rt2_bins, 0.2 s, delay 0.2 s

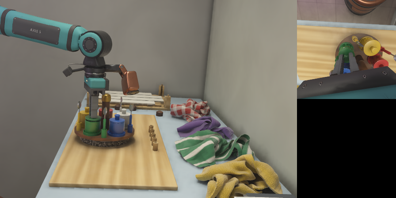R 640 -175 118, 0 0 -100, -34 94 0, 17. Camera 797 -1296 428, 2 98 -22, 100 0 7

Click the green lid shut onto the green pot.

0 128 128 120 128 128 128 255
